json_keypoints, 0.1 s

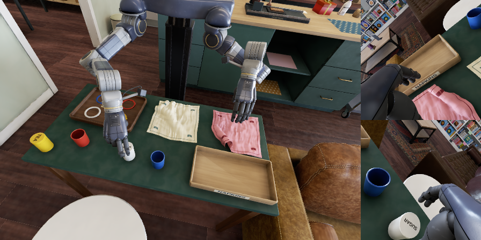R 657 -61 109, 0 0 -100, 92 39 0, 77, tips 15 1 125, 24 93 126, 6 93 125, -10 40 66, -21 39 59. L 433 342 170, 0 0 -100, -100 0 0, 96, tips 15 12 123, 21 -106 124, 4 -106 125, -13 -107 122, -28 -104 102. Base. Camera 964 166 670, -64 -6 -77, -18 98 8
{"right": {"points": [657.0, -61.3, 228.6, 612.5, -80.5, 108.6, 702.1, -42.5, 108.7], "thumb": [15.0, 0.7, 124.6], "index": [23.8, 93.2, 125.6], "middle": [5.8, 92.7, 125.3], "ring": [-10.0, 40.1, 66.1], "little": [-21.0, 39.4, 59.4]}, "left": {"points": [433.0, 342.4, 289.9, 374.7, 342.1, 170.0, 490.7, 342.1, 169.7], "thumb": [15.1, 12.0, 123.1], "index": [21.1, -105.7, 124.2], "middle": [4.0, -106.2, 125.3], "ring": [-12.5, -106.9, 121.5], "little": [-28.1, -104.4, 102.2]}, "base": [0.0, 0.0, 0.000]}

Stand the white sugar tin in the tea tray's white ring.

{"right": {"points": [657.1, -62.0, 215.2, 616.1, -79.7, 95.1, 698.5, -44.8, 95.2], "thumb": [15.0, 4.7, 124.6], "index": [23.8, 89.2, 125.6], "middle": [6.4, 87.7, 125.3], "ring": [-10.1, 40.4, 66.5], "little": [-20.7, 39.4, 59.5]}, "left": {"points": [432.9, 342.2, 289.9, 374.7, 341.9, 170.1, 490.7, 342.0, 169.8]}, "base": [0.0, -0.1, 0.000]}
